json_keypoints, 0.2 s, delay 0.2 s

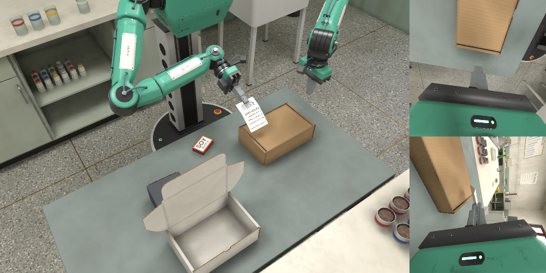R 553 -94 175, 93 1 -37, 37 -1 93, 0. L 647 133 175, 0 -1 -100, -100 0 0, 0. Base. Camera 1301 -702 1048, -58 34 -74, 54 84 -5
{"right": {"points": [441.3, -94.9, 219.9, 548.9, -93.4, 166.0, 556.4, -93.7, 184.6]}, "left": {"points": [646.5, 134.2, 294.9, 636.6, 132.8, 174.9, 656.6, 132.8, 174.9]}, "base": [0.0, 0.0, 0.000]}

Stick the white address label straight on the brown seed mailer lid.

{"right": {"points": [489.2, -24.1, 201.6, 596.9, -22.6, 147.7, 604.3, -22.8, 166.3]}, "left": {"points": [650.7, 124.5, 291.6, 640.9, 123.0, 171.6, 660.9, 123.1, 171.6]}, "base": [0.0, -0.1, 0.000]}
